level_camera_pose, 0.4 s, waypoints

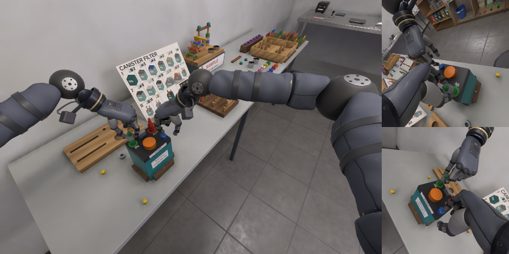R -78 430 397, 0 100 0, -98 0 18, 17, tips 15 24 124, 15 70 125, 7 43 74, -10 40 66, -22 39 60. L -209 422 374, -1 100 0, -99 -1 -17, 10, tips 16 -30 124, 15 -65 125, 6 -45 63, -10 -42 56, -22 -42 51. Base. Head -6 46. Camera 622, 0 72 70, 100 0 0
R480608349500600500402500518017t500500500i500500500m500500500r500500500l500500500 L448606343499600500401499483010t500500500i500500500m500500500r500500500l500500500 B500500500 E500500

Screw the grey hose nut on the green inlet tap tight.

R481608349500600499402500518018t500501500m500500499 L448605343500600500402500519000t501487496i502513497m500499500r500499500 E499500
